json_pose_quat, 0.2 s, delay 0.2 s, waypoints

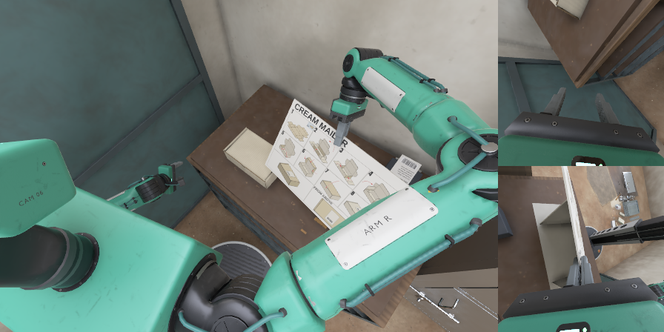R 560 -314 383, -56 -2 -83, -76 41 50, 3. L 393 272 110, 69 12 -71, -70 -14 -70, 59. Base. Camera 142 -297 1004, 37 29 -88, 38 -91 -14
{"right": {"position": [0.560, -0.314, 0.383], "rotation": [0.250, 0.524, -0.800, -0.151], "gripper": 0.003}, "left": {"position": [0.393, 0.272, 0.110], "rotation": [0.289, -0.713, 0.590, -0.246], "gripper": 0.059}, "base": [0.000, 0.000, 0.000]}

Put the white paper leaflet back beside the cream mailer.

{"right": {"position": [0.559, -0.314, 0.383], "rotation": [0.253, 0.527, -0.798, -0.148], "gripper": 0.000}, "left": {"rotation": [0.291, -0.712, 0.589, -0.247]}, "base": [0.010, 0.011, 0.179]}
